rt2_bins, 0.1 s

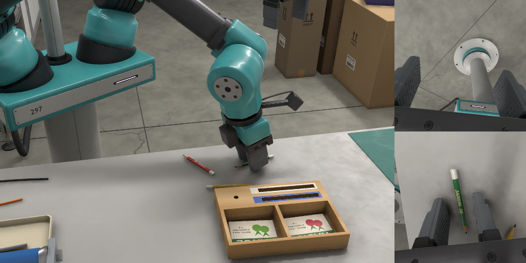R 754 17 18, 8 25 -97, 96 -29 0, 32. L 581 305 191, 0 0 -100, 0 -100 0, 94. Camera 1238 -567 540, -63 57 -53, 67 74 0

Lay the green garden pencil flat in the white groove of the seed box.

0 128 128 128 128 128 128 175 128 128 128 128 128 128 0
